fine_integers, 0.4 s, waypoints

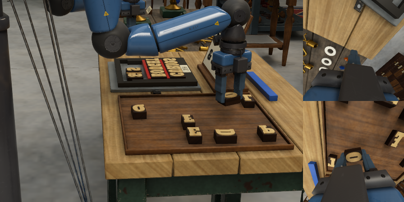R 426 -362 62, 0 0 -100, -100 3 0, 49. L 495 299 81, 0 0 -100, -99 13 0, 0. Base. Camera -422 -1330 536, 49 79 -36, 85 -52 2
42616,-36155,6206,21830,-22591,101,4895,49522,29915,8103,-20710,23596,-7,0,0,0,0

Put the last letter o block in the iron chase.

41527,-26123,7438,20762,-23523,14,3897,49510,29961,8096,-20710,23597,-14,0,-4,2,1
